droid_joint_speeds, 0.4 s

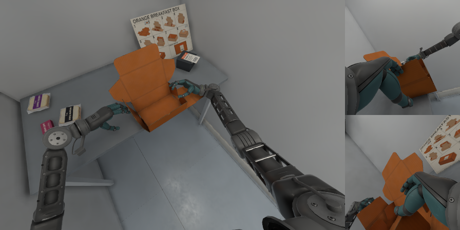R joints 33 23 -5 50 123 -78 -24, 623 -236 901, -20 98 -3, 93 20 31, 45, tips 16 17 125, 21 77 126, 4 77 125, -10 106 121. L joints 28 28 -21 101 84 -62 -38, 554 76 933, 13 -51 -85, -38 77 -52, 77, tips 15 -1 124, 21 -93 125, 4 -93 125, -13 -93 122. Torso joints 288. Base. Camera 221 -27 1435, 45 -20 -87, -41 -91 0

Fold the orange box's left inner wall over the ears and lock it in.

[0.01, -0.02, 0.01, -0.03, 0.01, -0.02, -0.07, 0.90, 0.007, 0.072, -0.020, 0.000, -0.047, -0.010, 0.000, -0.026, -0.006, -0.001, -0.013, 0.004, 0.09, -0.09, -0.09, -0.04, -0.10, 0.02, 0.10, 0.20, 0.000, 0.000, 0.000, 0.000, 0.000, 0.000, 0.000, 0.000, 0.000, 0.000, 0.000, 0.000, 0.000, 0.000, 0.000, 0.000]
